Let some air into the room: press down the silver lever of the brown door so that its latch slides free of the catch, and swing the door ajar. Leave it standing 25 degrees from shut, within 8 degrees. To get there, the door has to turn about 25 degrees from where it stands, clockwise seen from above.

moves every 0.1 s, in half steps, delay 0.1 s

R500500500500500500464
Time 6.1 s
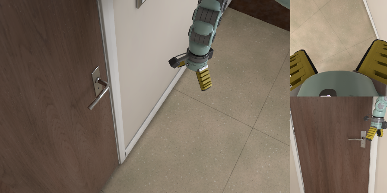C557 R549718408499599489441508580087e565660452

R490498497496508499500e507510500
R474494491487522501500e516522499
R458490487482536502500e514524498
R447488485476546503500e502512504
R443486484472550502500
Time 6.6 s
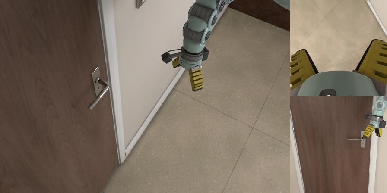C557 R543716406496598479458517589082e567663451

R445488488473552500500
R447488489472552502500
R447486492472552502500
R449486496472552502500
R451486497472552502500
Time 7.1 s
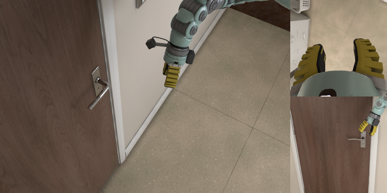C557 R528713403480590460503541591052e568667452

R453488501472552502500
R453488504472552502500
R455486505472552502500
R455486508474552501500
R457486509473552503500
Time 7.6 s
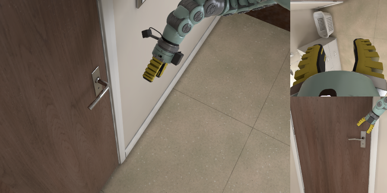C557 R515709404458578454542562566052e571672449

R459486510472552502500
R462488515473552500500
R463488518472552502500
R463488521472552502500
R465488522473552500500e512514445
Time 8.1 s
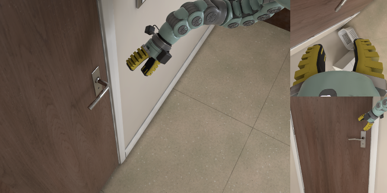C557 R503705408436566461564574521052e575677441

R465486524474552501500e510508438
R469488527474552501500
R471488526476548503500
R478490524479540502500
R486494517487526501500
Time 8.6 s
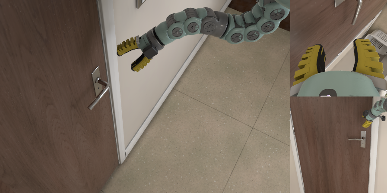C557 R495702414421558480562574473052e576679426

R494496508494512501500
R499498502
hold
hold
R500504500
R500514500e500514497
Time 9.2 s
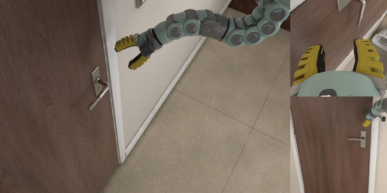C557 R494702416420557484559573465052e576678422

R500530500e498530496
R501544498e500542500
R500552500e500546503
R500550500e500544503
R500540500e500540500
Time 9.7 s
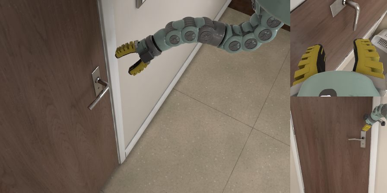C557 R493711416419557484559573465052e576686422

R501540498e500540500
R501542498e500540500
R500540500e498538499
R500536500e498538499
R500538500e500540500
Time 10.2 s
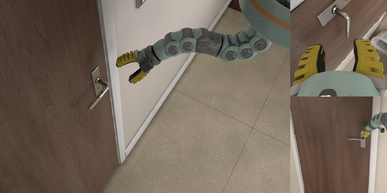C557 R493722416419557484559573465052e576697422

R500540500e500540500
R500534500e498538499
R500524500e498534496
R500512500
hold
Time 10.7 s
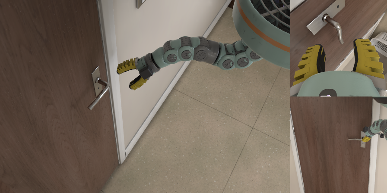C557 R494731416420557484559573465052e576708421

hold
hold
hold
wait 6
R472514480500500500489
R443528459
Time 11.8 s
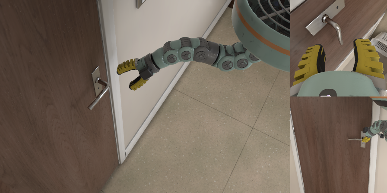C557 R493732416420557484559573465052e576708421

R427534448
R428536449
R434536458
R440534470501500498460
R457526484501500498460
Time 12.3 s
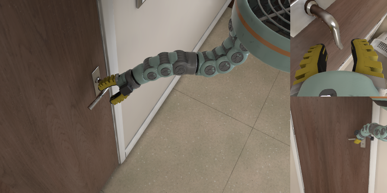C557 R476741404419557484559573465043e558708415

R476516493498500499461
R491510499
hold
hold
hold
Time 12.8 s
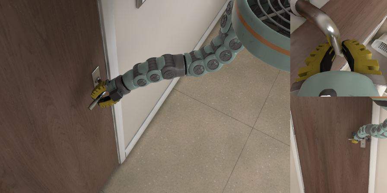C557 R469744402420557484559573465014e551708415

hold
R498510496509500494500
R498518496521500488500
R500524497527500483500
R500526497531500480500
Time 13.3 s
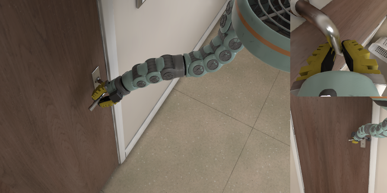C557 R469746402422562488562573470011e550706413

R500526500531500480500
R502526501531500480500
R502526501532502479500
R502526504533502482500
R503524502529500484500
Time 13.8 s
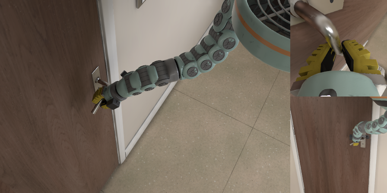C557 R470752403435575509575566492012e542703408

R504520501523500485500
R510514493514504490500
R520510482505506496500
R534510470500506497500
R545510461497508500500
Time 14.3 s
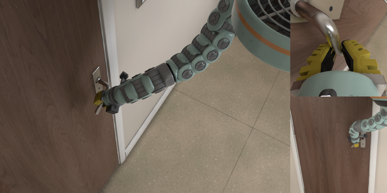C557 R471754404443578524581558502012e538700404

R550506450491510506500
R553502442483510510500
R556498435478512514500
R559496427476514517500
R560492422475514521500
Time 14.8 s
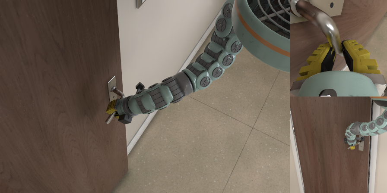C557 R485753392441577523577563487012e552703397

R561492418475514521500
R556488417475514521500
R552486417474514523500
R548484419475514524500
R544482421475514524500
